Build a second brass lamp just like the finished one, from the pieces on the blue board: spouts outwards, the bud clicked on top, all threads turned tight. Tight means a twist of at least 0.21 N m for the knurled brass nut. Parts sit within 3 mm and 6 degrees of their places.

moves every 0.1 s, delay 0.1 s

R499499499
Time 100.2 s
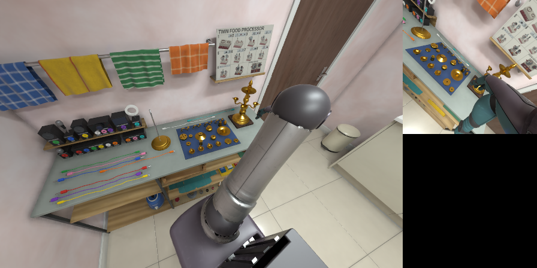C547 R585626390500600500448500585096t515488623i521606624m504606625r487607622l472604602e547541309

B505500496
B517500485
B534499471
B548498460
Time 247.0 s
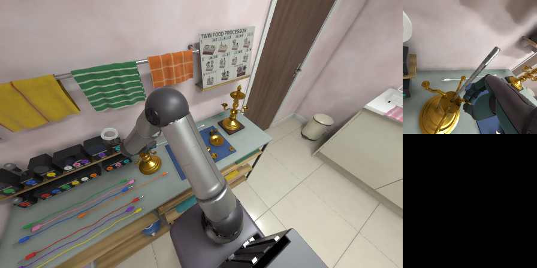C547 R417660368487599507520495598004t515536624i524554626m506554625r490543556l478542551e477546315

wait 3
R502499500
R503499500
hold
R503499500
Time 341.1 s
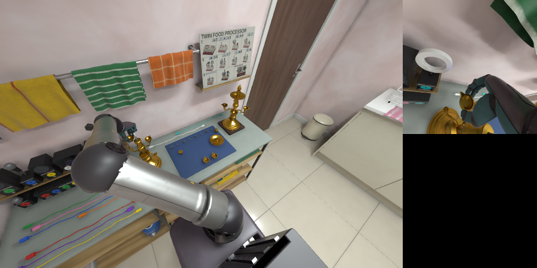C547 R391645377502600498489502599036t515520624i524571625m507571625r490543556l478542551e447561284

hold
R500503498
hold
hold
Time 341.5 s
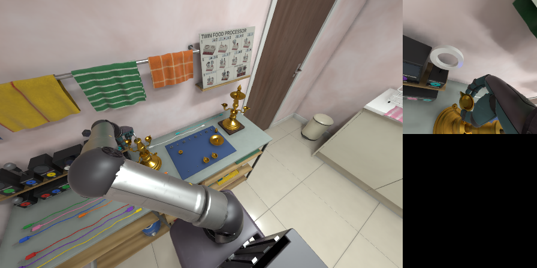C547 R389648374502600498486502599036t516520624i524571625m507571625r490543556l478542551e446562283

hold
R501502498500497501500
R500506496501494501500
R500510495501492501500
R499512495501491501500
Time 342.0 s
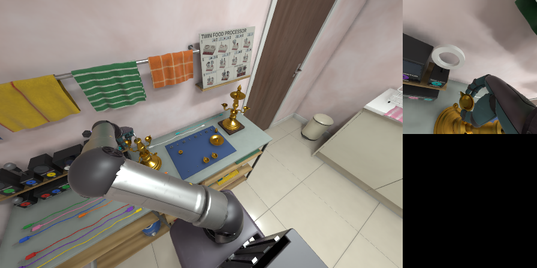C547 R389649373502600498484502599036t516520624i524571625m507571625r490543556l478542551e446562283

R500513497
R500513498
R501512499
R501511499
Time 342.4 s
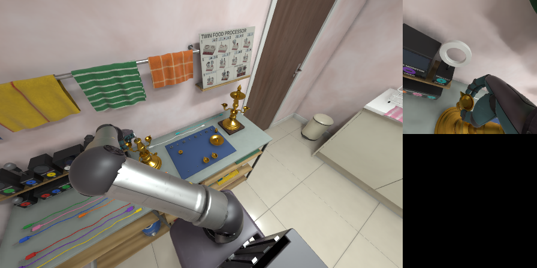C547 R388653372501600499477501597036t516520624i524571625m507571625r490543556l478542551e446562284

hold
hold
hold
hold
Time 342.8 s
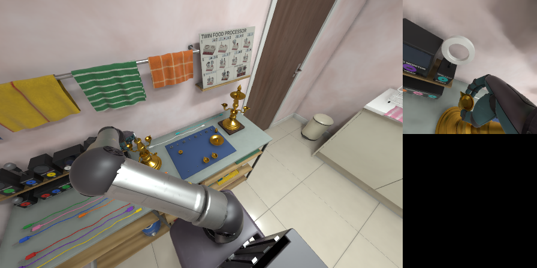C547 R388656372501600499477501597036t516520624i524571625m507571625r490543556l478542551e445563284

hold
Rt500511498
R502500500
R502502500
R502505500
hold
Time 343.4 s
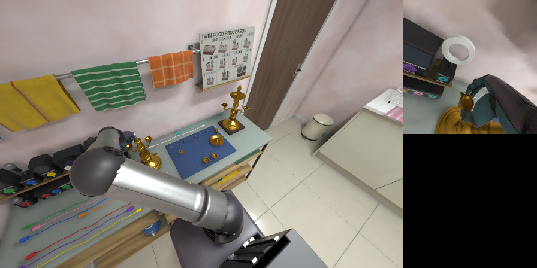C547 R388657372501600499477501597036t515520624i524571625m507571625r490543556l478542551e445563284

hold
hold
Rm499495499
R501500499t500505500i499497500m500497500
Rt500499500i500501500m501500500
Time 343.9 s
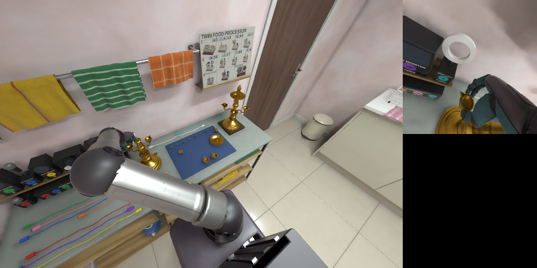C547 R388658372501600499477501597036t515520624i524571625m507571625r490543556l478542551e445564285

Rt500498500i500502500m500502500
Rt500496500i500504500m500505500
Rt500492500i500509500m500510500r500499502l500499502
Rt500494500m500508500r500499504l500499503
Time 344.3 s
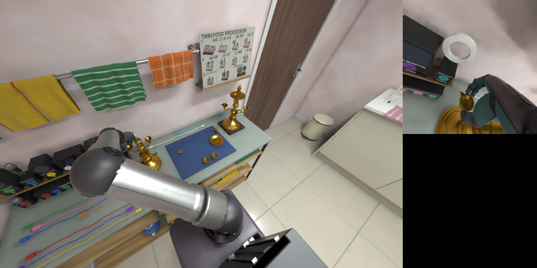C547 R388658372501600499477501597041t515518624i524574625m507574626r490543556l478542551e445564285

Rr500497505l501498506
Rr500499506l500499504
Ri499500500
Rr500501503l500500502
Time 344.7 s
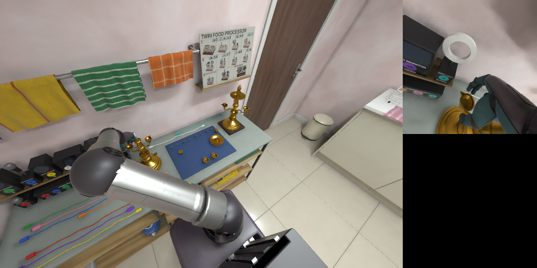C547 R388658372501600499477501597054t515512624i524581625m507582626r490540561l478540556e445564285

Rr500500502
Rr500500502
Rl501500501
Rr500500501
Rl500500501
hold
Rl500499501
R502493500
R502482500
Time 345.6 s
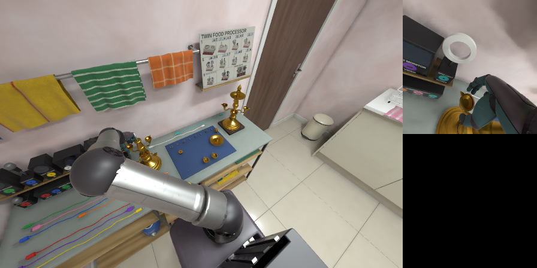C547 R388658372501600499477501597055t515512624i523581625m507582626r490540566l478540559e445564285

R502468502
R503455505500501500500
R509450517500506500500
R517450532501512500500
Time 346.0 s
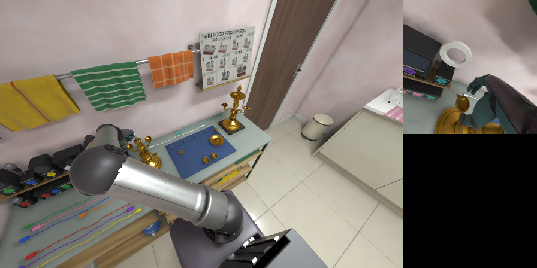C547 R388651373501600499477501597055t515512624i523581625m507582626r490540566l478539559e447561284

R528459542501519500500
R539470544501523500500e498505513
R550485536501525500500e497505507
R560499524501526500500e497504500
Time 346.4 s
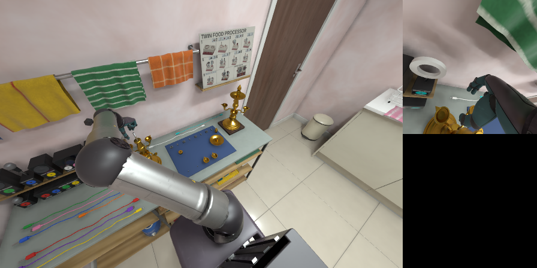C547 R394638383501600500492500600055t515512624i523581625m507582626r490540566l479539559e449559288

R566512511501525500500e498501493
R569523500501523500500e497501488
R569529493501522500500e496502486
R569533489500521500500e495504486
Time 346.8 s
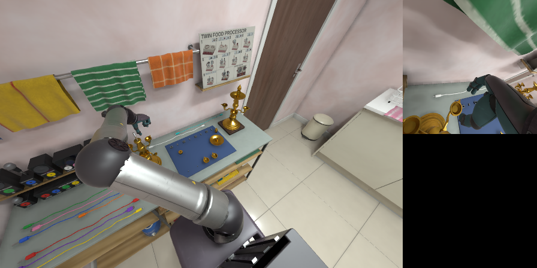C547 R413639389501600500519500598055t515512624i523581625m507582626r490540566l479539559e448559286

R569534488500521500500e494506489
R569534488500521500500e493508492
R569534488501521500500e492509495
R569535487501521499500
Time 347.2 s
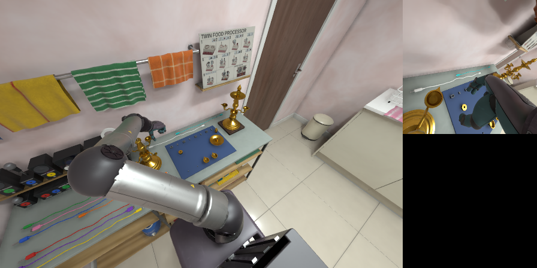C547 R433650386500600500540500592055t515512624i523581625m507582626r490540566l479539559e447560283

R569535487501521499500
R568534487500521499500
R569534487500520500500
R569534487500520500500
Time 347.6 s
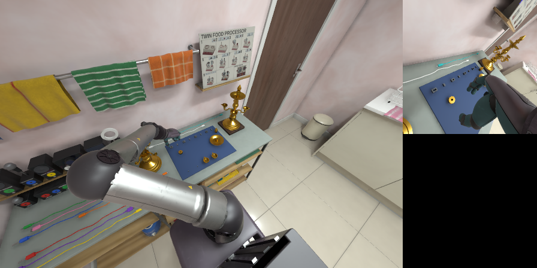C547 R454661383501600501559499581055t515512624i523581625m507582626r490540566l479539559e444564283

R569535487501520500500
R568535487501521499500
R568534487501521499500
R568534487500521499500
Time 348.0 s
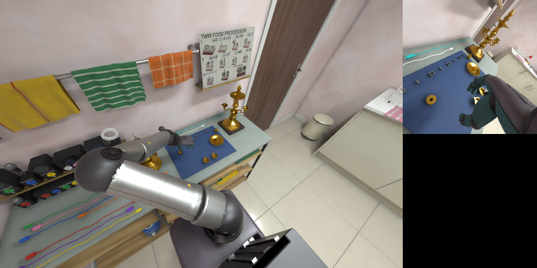C547 R474672380501600501575498566055t515512624i523581625m507582626r490540566l479539559e442568288

R567534488500520500500
R565535488500519500500
R554534489500516500500
R540530492500512499500
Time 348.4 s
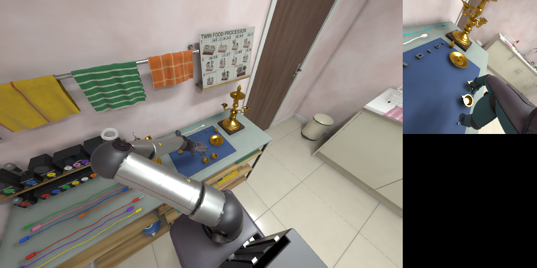C547 R495683376502600501587498548055t515512624i523581625m507582626r490540566l479539559e441574299

R525523495500508499500
R513514497
hold
hold
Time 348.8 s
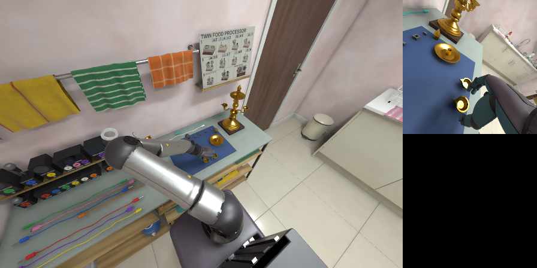C547 R504691374503600501592497539055t515512624i523581625m507582626r490540566l479539559e440580307

hold
hold
R500505500500497500500
R499511500500495500500
R499515499
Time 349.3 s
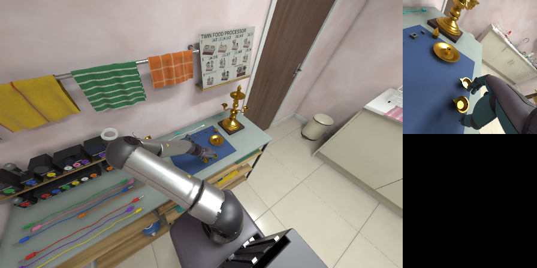C547 R505691374503600501592497538055t515512624i523581625m507582626r490540566l479539559e440581308

R500516499
R501511500
R501507500
hold
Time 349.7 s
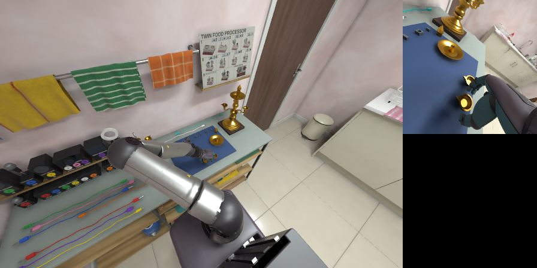C547 R504696374503600501591497542055t515512624i523581625m507582626r490540566l479539559e440584309

hold
hold
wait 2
Rt500505500i500495500m500495500
hold
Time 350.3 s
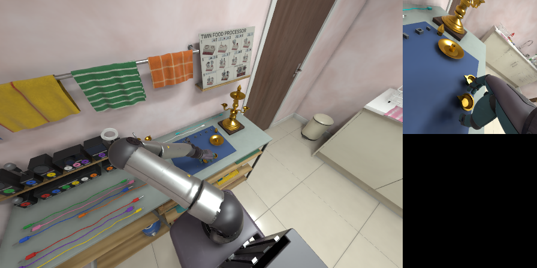C547 R504697374503600501591497542054t515512624i523581625m507582626r490540566l479539559e440585310

Rt500505500i500495500m500494500
Rt500504500i500495500m500494500
Rt500504500i500495500m500494500
Rt500504500i500495500m500494500
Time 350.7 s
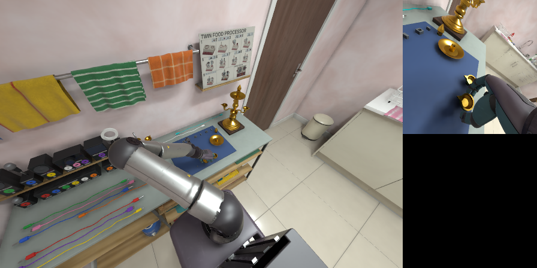C547 R504697374503600501591497542041t515518624i523574625m507574626r490540566l479539559e440585310

Rt500504500i500498500m500497500
Rt500501500
Rt500506499i500497499m499497498r500500499l500500499
Rt500510498i500495499m499495498r500500497l501500497
Rt500511498m500494498
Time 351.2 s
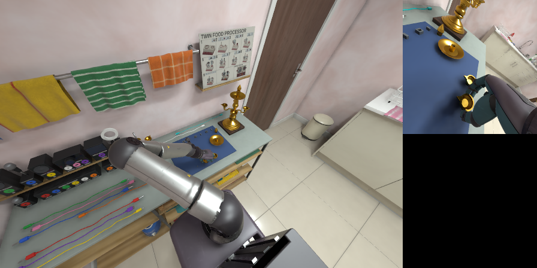C547 R504697374503600501591497542038t515519625i524572625m507572626r490540566l478539559e440585310

Rt501512498i499494499m500493498r500500497l501501497
Rr500500497l501501497
hold
Rr500500497l500500498
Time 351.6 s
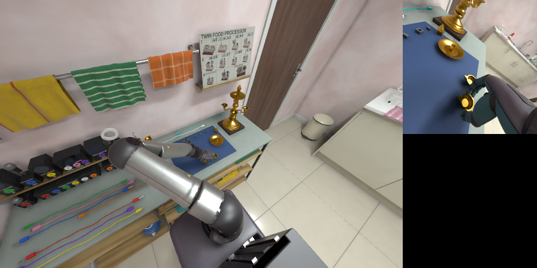C547 R504697374503600501591497542036t515520624i524572625m506571625r490540562l479540555e440585310

hold
Rr500501497l500500498
R501498499
R501493499
R501486499t500511498r499501498l500501499
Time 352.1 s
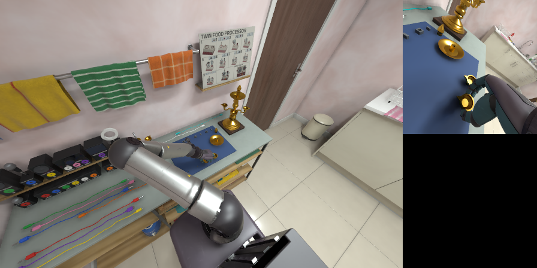C547 R504697374503600501591497542036t515520624i523572625m506571625r491541558l479540552e440585310

R500477499500499501500
R498470497500497501500
R489466491500491501500
R480466484500484500500r500501499l500501499
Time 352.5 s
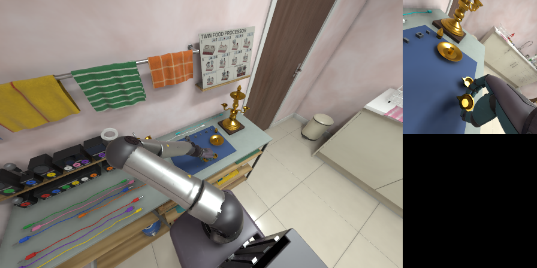C547 R504691374503600501590497543036t515520624i523571625m506571625r490542556l479541551e441580307

R471468477500478500500
R467471473500475500500
R465473472500473500500
R465474472500473500500
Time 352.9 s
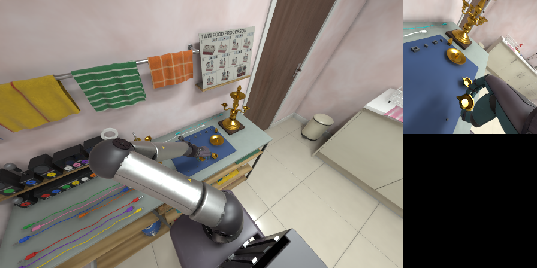C547 R496681368502600501580497559036t515520624i523571625m506571625r490543556l478542550e442569294

R465475472500472500500
R465475472500473501500
R465475472499473501500
R465475472499473501500
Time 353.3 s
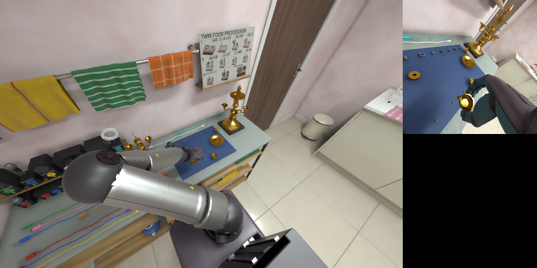C547 R484672359502600502557497582036t515520624i523571625m506571625r490543556l478542550e450557275

R465474473499472500500
R464474474500472500500
R464473477500472500500
R463473481500473500500
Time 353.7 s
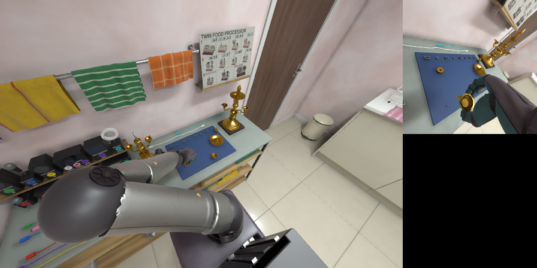C547 R474666352501600502534498594036t515520624i523571625m506571625r490543556l478542550e458550265

R463472486500473500500
R463471490499473500500
R462469494499473501500
R462468498499473501500
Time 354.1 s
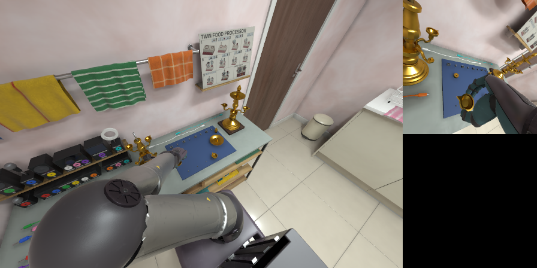C547 R462657347501600502506498600036t515520624i523571625m506571625r490543556l478542550e470542257

R461467501500472501500
R461468503500472500500
R460469504500472500500
R459471505500473500500
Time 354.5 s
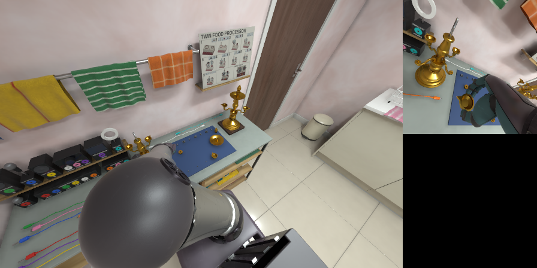C547 R450648346500600501477499597036t515520624i523571625m506571625r490543556l478542550e485534261

R459475505500473500500
R458480505500473501500
R457486504500473501500
R455491504500473501500
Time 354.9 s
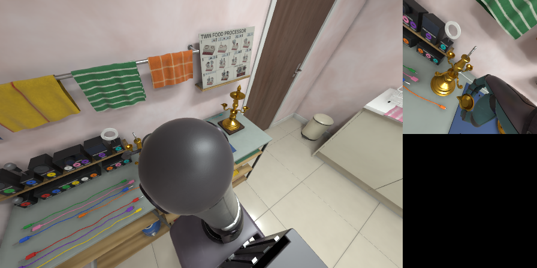C547 R435640347501600501447500585036t515520624i523571625m506571625r490543556l478542550e495530275

R454498503500472501500
R452504503500472501500
R452510503499472501500e486510547
R452513502499473501500e484513550
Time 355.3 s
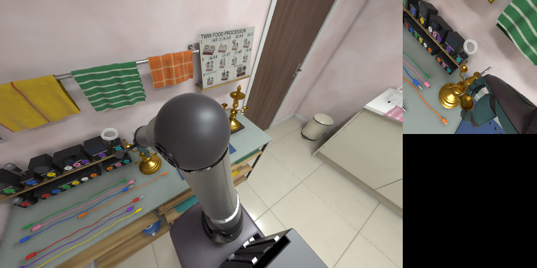C547 R423639348501600501427500569036t515520624i523571625m506571625r490543556l478542550e494531284

R454515502499474501500e484515550
R457515501499476501500t500512498m500494499
R468518501500482501500
R479520500500488501500
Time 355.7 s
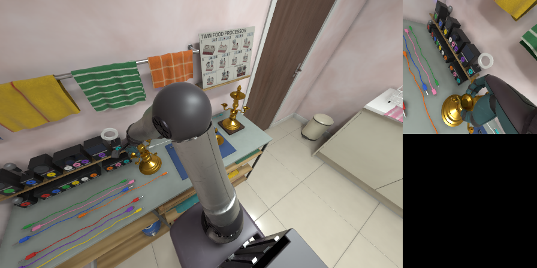C547 R407644349501600501410500543036t515520624i523571625m506571625r490543556l478542550e487536301

R490516500
R497510499500497501500
R500504499
hold
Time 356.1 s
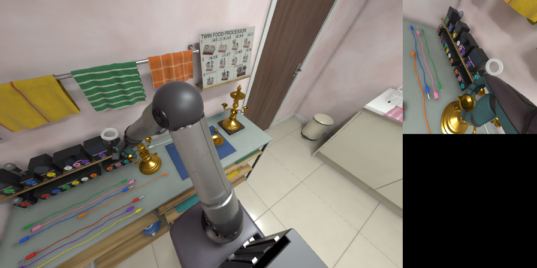C547 R403648349500600501407500536036t515520624i523571625m506571626r490543556l478542550e486538306

hold
hold
R503504500500497500500
R504508499501495500500
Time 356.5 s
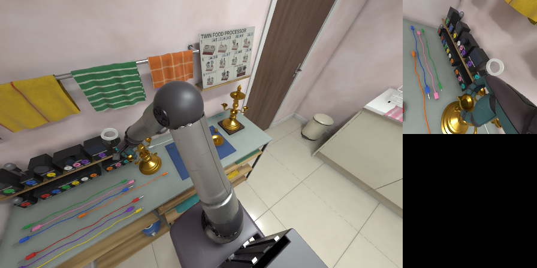C547 R403649349500600501407499536036t515520624i523571625m506571626r490543556l478542550e486538307

R505513499501493500500
R504515499501494500500
R504515499501496501500
R502512499
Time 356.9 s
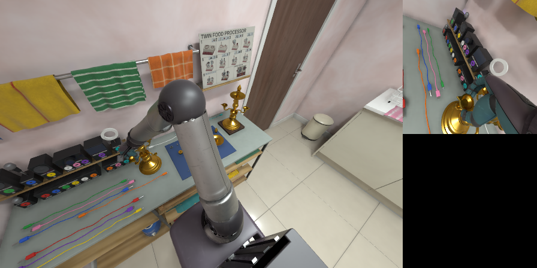C547 R404653349500600502405499530036t515520624i523571625m506571626r490543556l478542550e487540311

R502510499
R501508499
R502506500
R502503500
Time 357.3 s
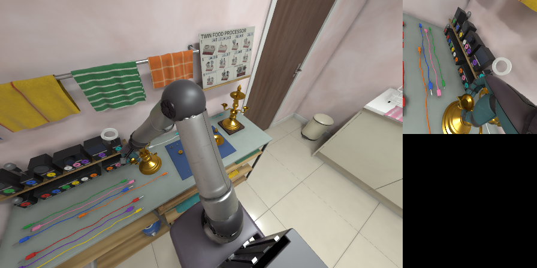C547 R404656349499600502404498529036t515520624i523571625m506571626r490543556l478542550e487542315

hold
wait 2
R501502499
R501504500t502512498i499494499
R501504500
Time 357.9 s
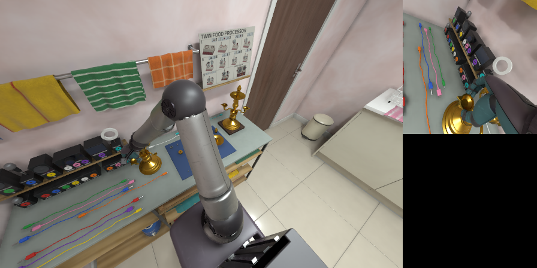C547 R404657349499600502404498529036t515520624i523571625m506571626r490543556l478542550e487542316

hold
hold
hold
R502501499t500506499i500497499m500497499
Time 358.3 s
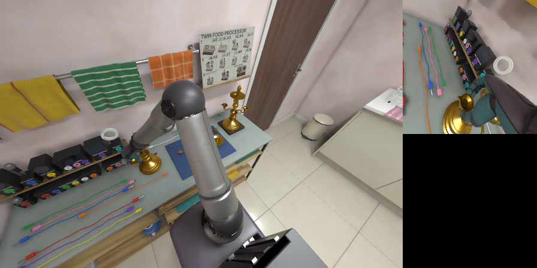C547 R404658349499600502404498529036t516520624i523571625m506571626r490543556l478542550e487543317

Rt499500500i500499500m500499500
Rt500498500i500502500m500502500
Rt500496500i500505500m500505500
R501500500t500492500i500510500m500512500r500499502l500499501
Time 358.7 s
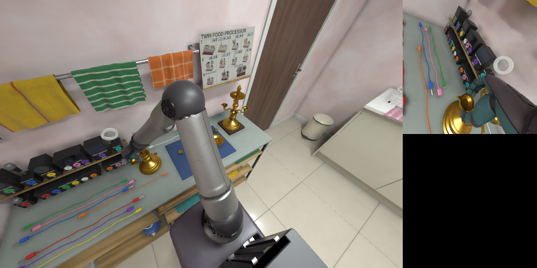C547 R404658349499600502404498529039t516518624i523573625m506572626r490543556l478542550e487543317

R501499500t500493500i500508500m500510500r500498506l501498505
Rt500496500m500505500r500499505l500499504
Ri500501500r500499503l501498504
Rt500501500r500500502l500499504
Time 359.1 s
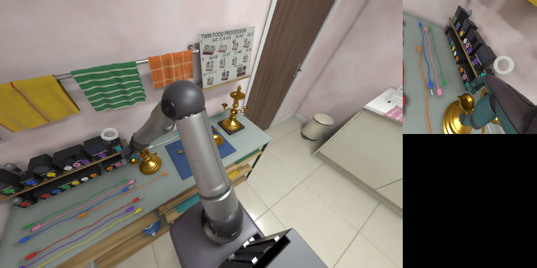C547 R404659349499600502404498529055t515512624i523581625m506582626r490541561l478540555e487543317

Rr500500502l501499504
Rr500500502
Rr500500502
Rr500500502l500500501
Rr500500502
Rr500500502
